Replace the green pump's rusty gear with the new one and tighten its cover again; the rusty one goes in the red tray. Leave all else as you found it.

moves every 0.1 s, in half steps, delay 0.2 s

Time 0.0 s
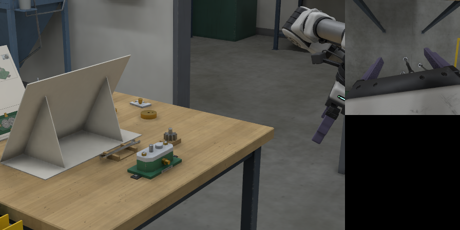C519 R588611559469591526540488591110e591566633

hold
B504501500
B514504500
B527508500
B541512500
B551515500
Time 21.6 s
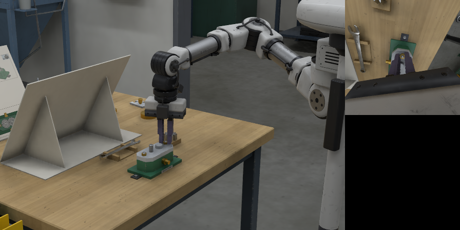C519 R499652641500600500598500478012e569584698

R500500500500492500500
R500500500500454500500
R500500500500414500500
R500500500500394500500
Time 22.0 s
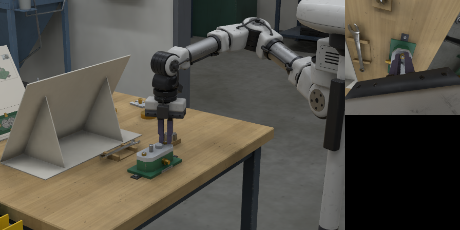C519 R499652641500600500599500483012e569584698

R500500500501390503500
R500500500501390503500
R500500500500390500500
R500500500500388500500
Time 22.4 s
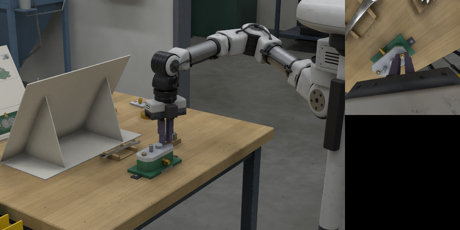C519 R499652641500600500583500556012e568588700

R500498500499388502500
R500498500499388502500e497528505
R500498500499390502500
R500498500499390502500
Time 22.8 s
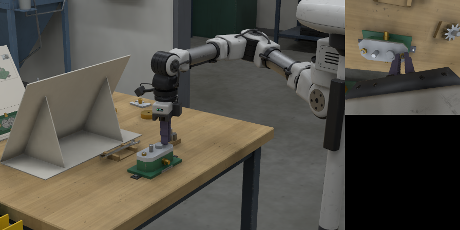C519 R499652641500600500517500599012e567593701

R500498500501388503500
R500498500499388502500
R500498500500390500500
R500498500500390500500
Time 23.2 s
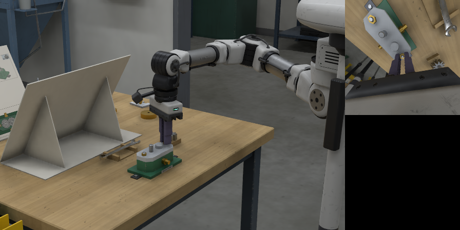C519 R499652641500600500441500580012e567598701

R500498500500388500500
R500498500502388501500
R500498500499388502500
R500498500499390502500
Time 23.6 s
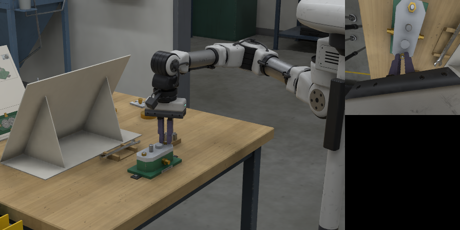C519 R499652641500600500401500513012e566601701

R500498500500390500500e496522500
R500498500502388501500
R500498500501388503500
R500498500499388502500
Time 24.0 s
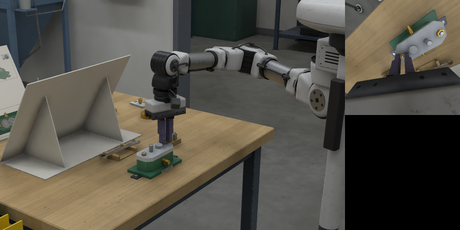C519 R499652641501600500422500438012e565605701

R500498500500390500500
R500498500500390500500
R500498500500396500500
R500498500502432501500
